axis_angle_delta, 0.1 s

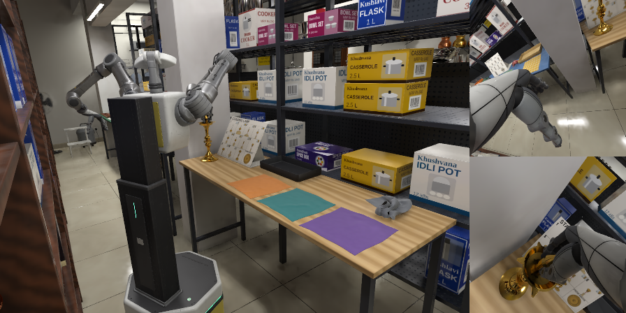R 571 128 278, 0 1 -100, 99 -15 0, 18, tips 16 32 134, 26 65 135, 7 67 135, -12 47 60. L 100 652 270, 0 0 -100, -100 0 0, 104, tips 9 10 133, 25 -112 135, 7 -113 135, -11 -113 131. Base. Camera -986 -1153 597, 79 54 -28, 55 -83 -6

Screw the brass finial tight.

right position: 0.0 0.1 0.0; rotation: -0.05 -0.01 -1.00 11.5; gripper: 0.3; thumb: 0.0 2.2 -0.7; index: -0.2 -1.0 -0.4; middle: 0.0 -0.7 -0.3; ring: 0.0 0.0 0.0
left position: 0.0 0.0 0.0; rotation: -0.99 0.15 -0.06 0.1
base: 0.0 0.0 0.0
